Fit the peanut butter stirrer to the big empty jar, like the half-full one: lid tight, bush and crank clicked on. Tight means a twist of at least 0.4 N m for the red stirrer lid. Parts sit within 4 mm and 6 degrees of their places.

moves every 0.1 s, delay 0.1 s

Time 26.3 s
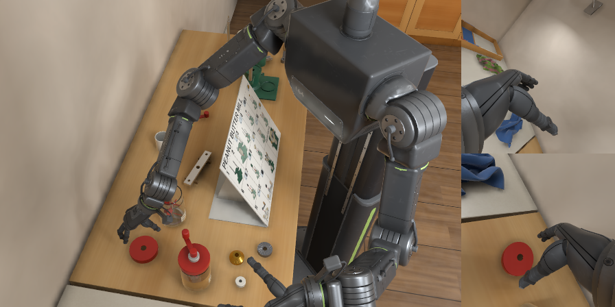C549 R439774407506600503405507471081t512490603i520588605m505589606r492534555l482533550e482697478 L508680327415503552552491585081t513510603i518411604m503411605r489410602l476412586e598719373

hold
hold
hold
R501500501
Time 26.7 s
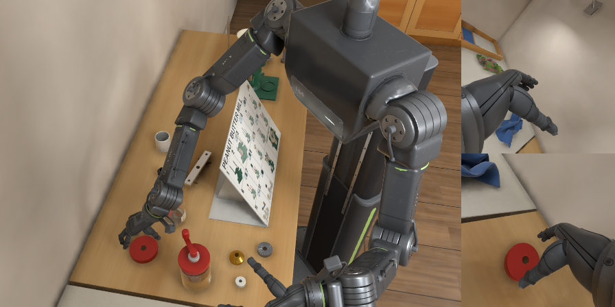C549 R439779406500600500403500475081t512490603i520588605m505589606r492534555l482533550e486700475 L508680327415503552552491585081t513510603i518411604m503411605r489410602l476412586e598719373

hold
Ri500501500
Rt500494498i500507497m500504498r500499504l500500501
Rt499487493i499514492m499512494r498507524l500500515
Rt500482489i498520487m499518489r496540541l497516534
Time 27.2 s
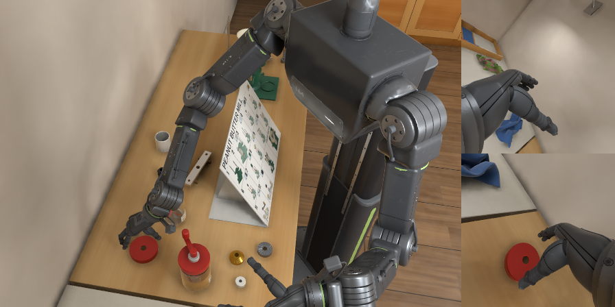C549 R439780406500600500403500475081t512487602i520592603m505591604r492533559l482533551e486700475 L508680327415503552552491585081t513510603i518411604m503411605r489410602l476412586e598719373

Rt498485488i498512490m498516488r493568529l494552532
Rt501491491i499508492m499510491r498562509l491570504
Rr503536493l493553487
Rm500502498r504515493l499524483
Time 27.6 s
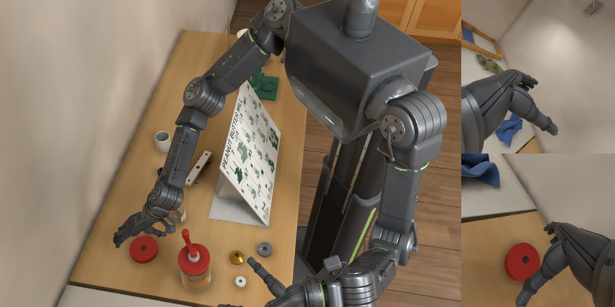C549 R439780406500600500403500475081t512470590i518608591m504609592r487599594l474592582e486700475 L508680327415503552552491585081t513510603i518411604m503411605r489410602l476412586e598719373

Rr502509495l501507492
Rt500505505i500495505m500495505r501495505l503493507
Rt500510509i500489509m500489509r500489509l502490510
Rt500511509i500489509m500488509r500488508l501495505
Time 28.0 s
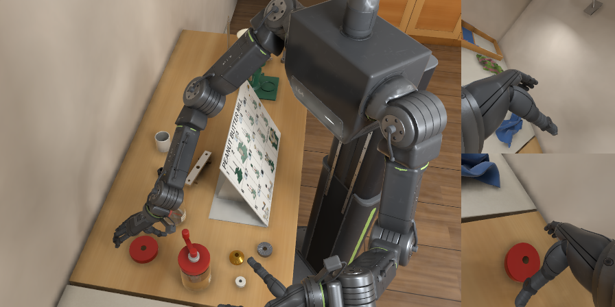C549 R439780406500600500403500475081t513471591i518607592m504608594r490605593l475600576e486700475 L508680327415503552552491585081t513510603i518411604m503411605r489410602l476412586e598719373

Rt500509506i500494504m500494504l501496503
Ri500494503m500495503l500498501
Rt500503502i500498501m500499501
Ri500494503m500497501
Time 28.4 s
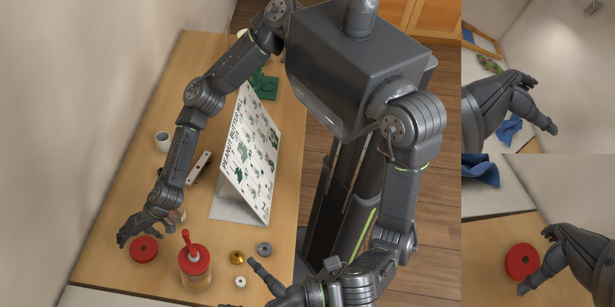C549 R439780406500600500403500475081t513482599i518597599m504598601r490596598l477591583e486700475 L508680327415503552552491585081t513510603i518411604m503411605r489410602l476412586e598719373

Rt500495497i500500501m500498501
Rt500500499i500500501
Rt500510503i500496501m500497501
Rt500525506i500488503m500494501
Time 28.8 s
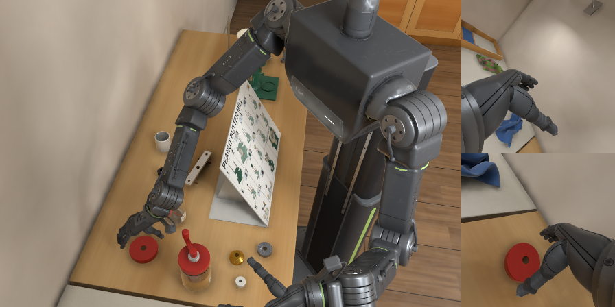C549 R439780406500600500403500475081t513482599i518596601m504595602r490596599l477591584e486700475 L508680327415503552552491585081t513510603i518411604m503411605r489410602l476412586e598719373

Rt500499500i500501499m500501500
R501500501
R501501501
hold
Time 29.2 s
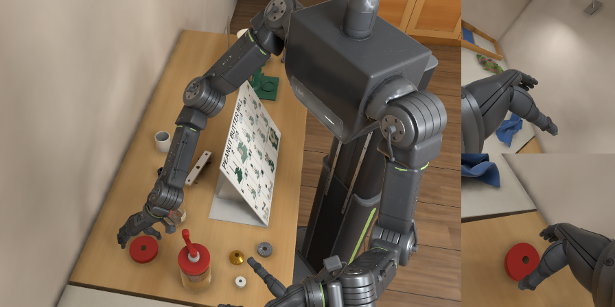C549 R439780406500600500403500475081t513486601i518594601m504595602r490596599l477591583e486700475 L508680327415503552552491585081t513510603i518411604m503411605r489410602l476412586e598719373

R501502501
R500503501500501500500
R500504501
R500509501
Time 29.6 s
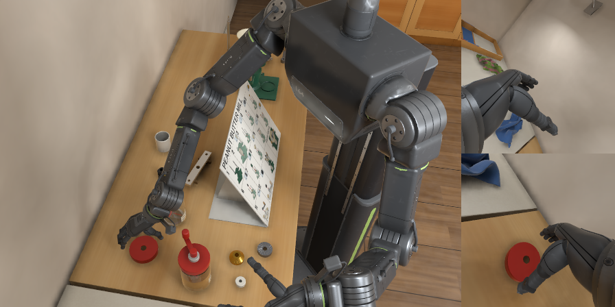C549 R439781406500600500403500475081t513483600i518595601m504596602r490596599l477591583e486700475 L508680327415503552552491585081t513510603i518411604m503411605r489410602l476412586e598719373

R501516500
R501522501
R501525501
R500522501
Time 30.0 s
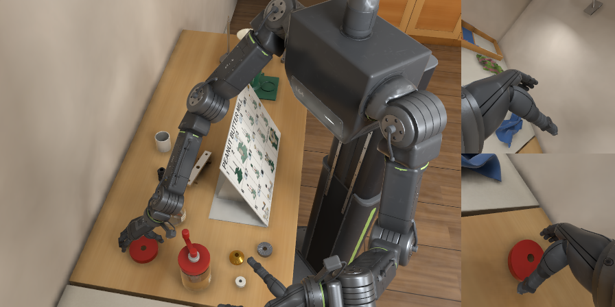C549 R439786406500600500403500476081t513483600i518595601m504596602r490596599l477591583e489702471 L508680327415503552552491585081t513510603i518411604m503411605r489410602l476412586e598719373

R501517501
R501510501
hold
hold
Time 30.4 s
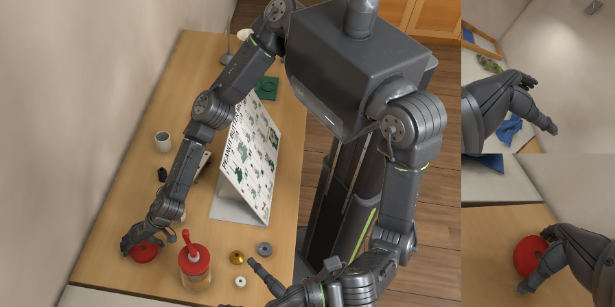C549 R439792406500600500403500476081t513483600i518595601m504596602r490596599l477591583e492703465 L508680327415503552552491585081t513510603i518411604m503411605r489410602l476412586e598719373

hold
Rt500506503i500496503m500494503r500495503l500493504
Rt500511505i500491505m500489504r500490504
Rt500512504i500487504m500488502r500489503
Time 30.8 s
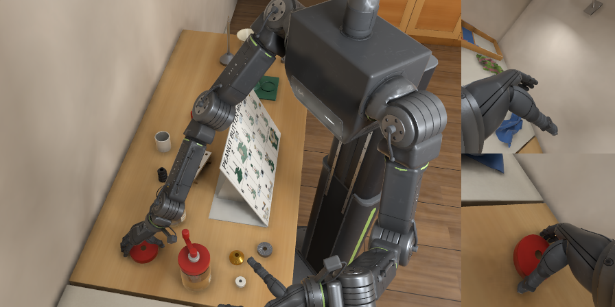C549 R439792406500600500403500476081t513486601i518594602m504593604r490593600l477586587e493703464 L508680327415503552552491585081t513510603i518411604m503411605r489410602l476412586e598719373

Rm500495501
Rt500510502i500496501m500499500
Rt500529503i499490503m500495501
Rt501544500i499480504m500489501
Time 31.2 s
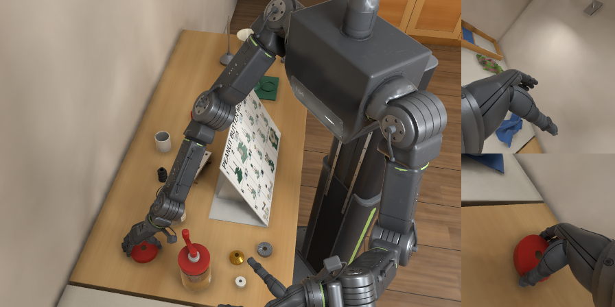C549 R439792406500600500403500476081t513492604i518587605m504588605r490584602l477582589e493703464 L508680327415503552552491585081t513510603i518411604m503411605r489410602l476412586e598719373

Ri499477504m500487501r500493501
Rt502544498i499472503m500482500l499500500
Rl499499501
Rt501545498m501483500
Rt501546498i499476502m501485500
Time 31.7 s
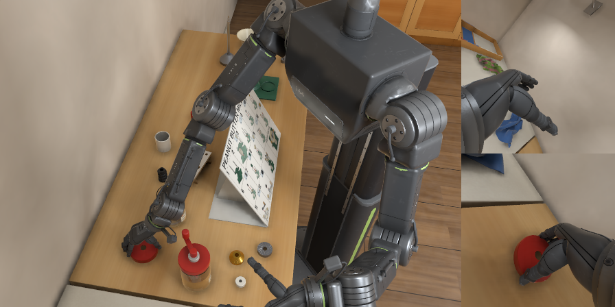C549 R439792406500600500403500476080t513493604i518585605m503586605r489583602l477580590e493703464 L508680327415503552552491585081t513510603i518411604m503411605r489410602l476412586e598719373

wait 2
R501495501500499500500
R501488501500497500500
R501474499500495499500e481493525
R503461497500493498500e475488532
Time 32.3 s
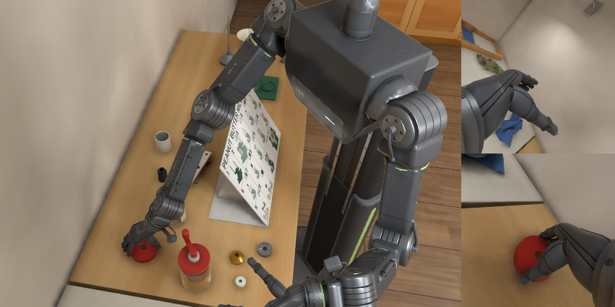C549 R439791406501600500403501475079t513494604i518585605m503586605r489583602l476580590e492703466 L508681327415503552552491585081t513510603i518411604m503411605r489410602l476412586e598719373

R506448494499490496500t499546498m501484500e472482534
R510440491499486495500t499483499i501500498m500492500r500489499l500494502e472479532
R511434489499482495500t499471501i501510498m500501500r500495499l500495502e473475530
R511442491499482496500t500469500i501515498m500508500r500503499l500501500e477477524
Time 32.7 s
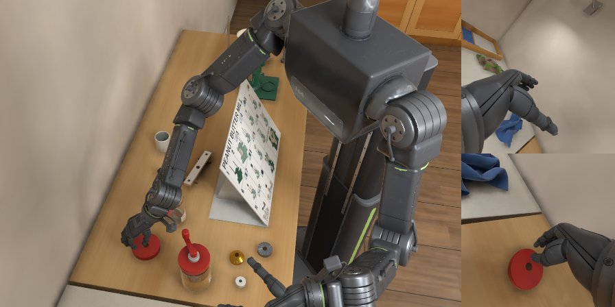C549 R440776404503600500406503466023t512531605i517563607m504571605r490576603l476579590e484698477 L508680327415503552552491585081t513510603i518411604m503411605r489410602l476412586e598719373

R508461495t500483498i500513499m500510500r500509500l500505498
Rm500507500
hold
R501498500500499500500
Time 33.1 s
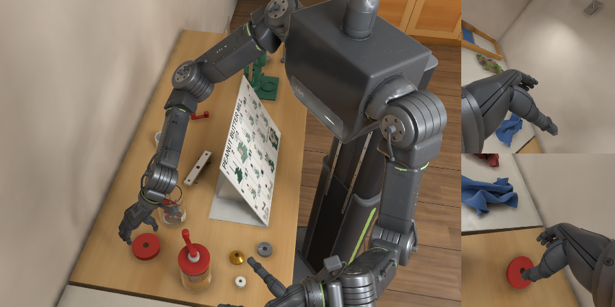C549 R443762401506600500413505452067t512500604i518580605m503579605r490580602l477579590e478692483 L508680327415503552552491585081t513510603i518411604m503411605r489410602l476412586e598719373

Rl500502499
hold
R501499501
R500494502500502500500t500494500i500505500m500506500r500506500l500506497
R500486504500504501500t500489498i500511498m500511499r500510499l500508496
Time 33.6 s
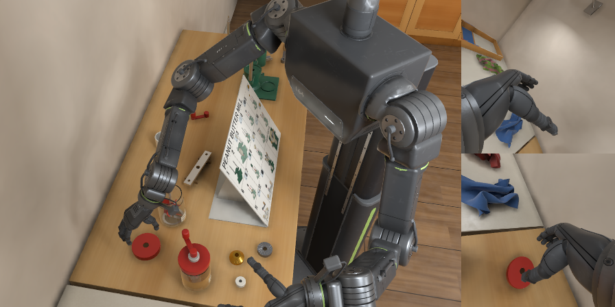C549 R443762401506600500413506451070t512498604i518581605m503581605r490581602l477580590e478692483 L508680327415503552552491585081t513510603i518411604m503411605r489410602l476412586e598719373

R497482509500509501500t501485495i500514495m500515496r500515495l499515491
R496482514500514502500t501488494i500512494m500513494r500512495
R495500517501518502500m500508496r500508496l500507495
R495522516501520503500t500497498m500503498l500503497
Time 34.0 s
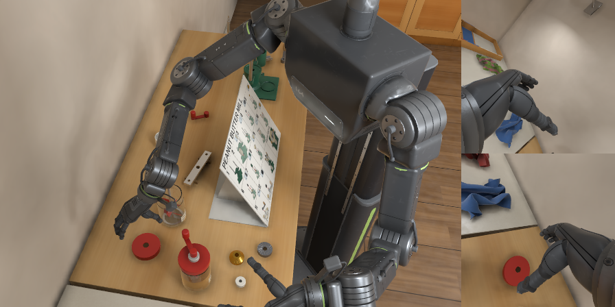C549 R442757404505600499408504460081t513482599i518596600m503597601r489597598l476594581e477691485 L508680327415503552552491585081t513510603i518411604m503411605r489410602l476412586e598719373

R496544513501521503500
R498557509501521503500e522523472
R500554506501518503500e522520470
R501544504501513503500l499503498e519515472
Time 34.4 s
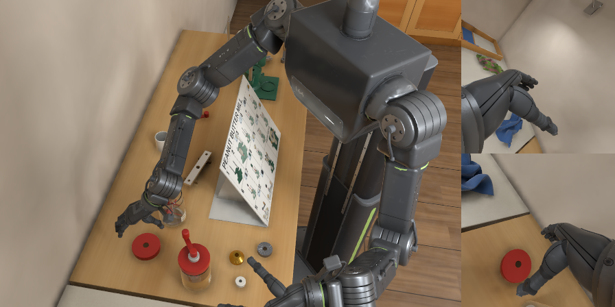C549 R440770407502600500402502483081t513481598i518598599m503598600r489599597l477594581e481697482 L508680327415503552552491585081t513510603i518411604m503411605r489410602l476412586e598719373

R501528503500508502500
hold
R501505502500502501500
hold
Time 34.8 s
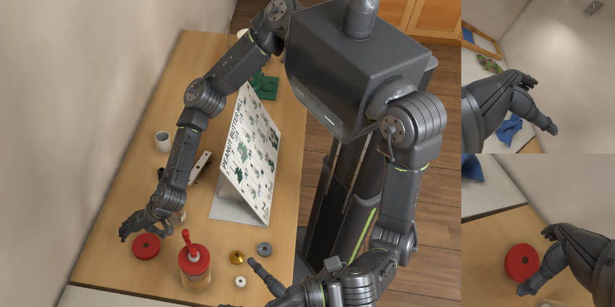C549 R440779408501600500400501492081t513481598i518598599m503598600r489599597l476596579e486701475 L508680327415503552552491585081t513510603i518411604m503411605r489410602l476412586e598720373

hold
hold
R501504501t500503502i500497502m500497502r500497502l500497502
R500510501t500508503i500495502m500498501
R500519501t500501501i500498501r500499501l500499501
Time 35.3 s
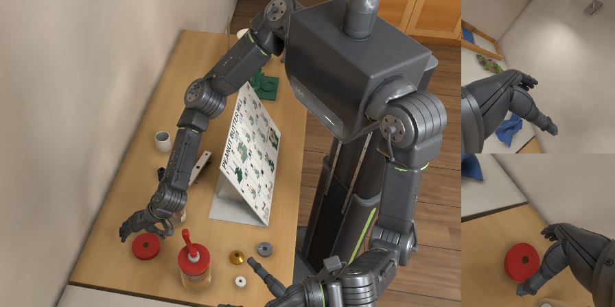C549 R440780408500600500400500493081t513481599i518598599m503598600r489598597l476595580e487701474 L508680327415503552552491585081t513510603i518411604m503411605r489410602l476412586e598720373

R500525501t500505502i500496502m500498501r500499500l500501499
R501526501t500516504i500491503m500495501
R501524501t500499500i500501500m500501500
R501517501t500493498m500501500
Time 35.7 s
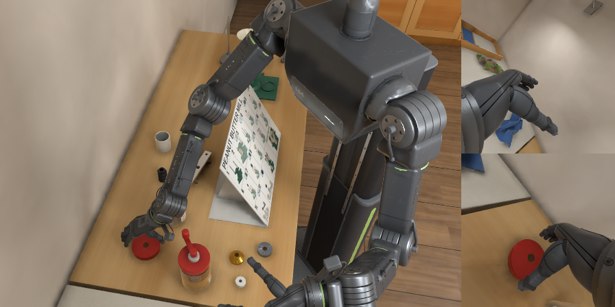C549 R440787408500600500400500492081t513490602i518591602m503594602r490596598l476593582e490703469 L508680327415503552552491585081t513510603i518411604m503411605r489410602l476412586e598720373

R501512501i500505498m500502500
Rt500496498
hold
hold
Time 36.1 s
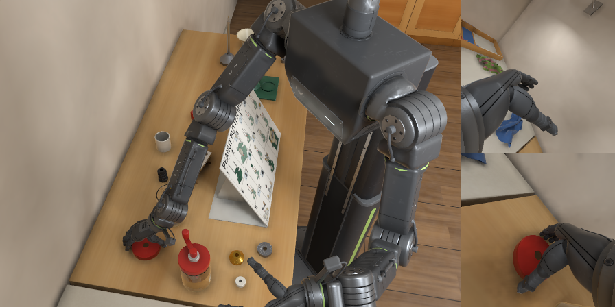C549 R440792408500600500400500492081t513484600i518595601m503596602r490596598l476594581e493703464 L508680327415503552552491585081t513510603i518411604m503411605r489410602l476412586e598720373

Rt500503502i500498501m500497502r500499501l500497502
Rt500508504i500493504m500492503r500494504l500493505
Rt500511504i500490504m500488503r500490504l500490506
Rt500512503i500488503m500488502r500489502l500491505
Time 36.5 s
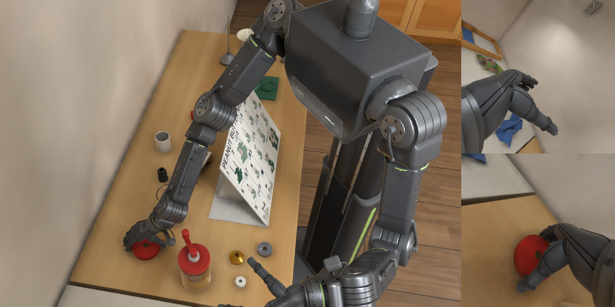C549 R440792408500600500400500492081t513486602i518593602m503592604r490594600l476591584e494703464 L508680327415503552552491585081t513510603i518411604m503411605r489410602l476412586e598720373

Rt500504501i500498500m500501500r500495500l500497502
Rt500520503i500494502m500498500r500499500
Rt501537502i499485504m500493501
Rt501543499i499478504m500488501r500499500
